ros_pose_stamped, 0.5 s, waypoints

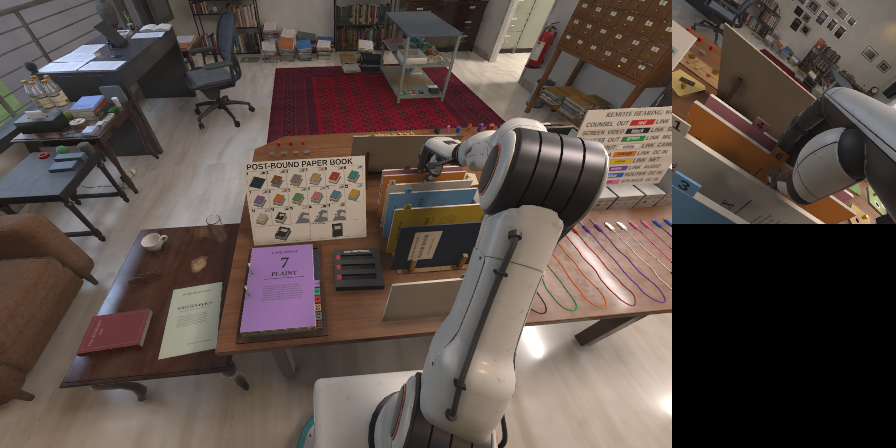R 780 -223 211, 27 3 -96, 96 8 27, 12, tips 21 49 177, 30 84 178, 6 81 177, -18 85 173, -39 88 155. Base. Camera 20 149 802, 68 -5 -73, -8 -100 0
pose: {position: {x: 0.7797, y: -0.2228, z: 0.2111}, orientation: {x: 0.672, y: 0.728, z: 0.102, w: 0.090}}
gripper: {position: 0.0124}
thumb: {thumb_x: 0.0211, thumb_y: 0.0489, thumb_z: 0.1768}
index: {index_x: 0.0295, index_y: 0.0838, index_z: 0.1783}
middle: {middle_x: 0.0060, middle_y: 0.0813, middle_z: 0.1765}
ring: {ring_x: -0.0176, ring_y: 0.0851, ring_z: 0.1729}
little: {little_x: -0.0389, little_y: 0.0879, little_z: 0.1546}
base: {forward: 0.0000, left: 0.0000, turn_left: 0.000}

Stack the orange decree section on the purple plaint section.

pose: {position: {x: 0.7800, y: -0.2217, z: 0.2069}, orientation: {x: 0.672, y: 0.729, z: 0.100, w: 0.086}}
gripper: {position: 0.0000}
thumb: {thumb_x: 0.0217, thumb_y: 0.0582, thumb_z: 0.1760}
index: {index_x: 0.0295, index_y: 0.0753, index_z: 0.1785}
middle: {middle_x: 0.0060, middle_y: 0.0768, middle_z: 0.1783}
ring: {ring_x: -0.0177, ring_y: 0.0745, ring_z: 0.1730}
little: {little_x: -0.0389, little_y: 0.0797, little_z: 0.1546}
base: {forward: 0.0001, left: 0.0000, turn_left: 0.000}
